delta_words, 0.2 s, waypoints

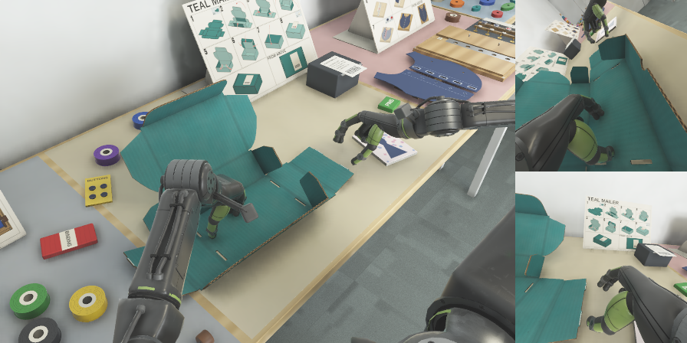R 221 626 826, -55 83 -7, -41 -19 89, 57, tips 15 11 125, 23 82 125, 6 83 125, -10 40 66, -22 39 60. L -57 652 614, -11 99 7, -49 1 -87, 58, tips 12 -9 124, 22 -82 124, 6 -82 125, -9 -41 64, -22 -40 58. Base. Camera 669, 1 65 76, 100 -2 0

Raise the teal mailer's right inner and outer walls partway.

R down 6 tipaway 0 close 1t500500500i500500500m500501500r500500500l501501500 L down 20 near 4 tipnear 1 tipright 1 close 3t502497500i502500501m500500500r500500499l500500500 B500500500
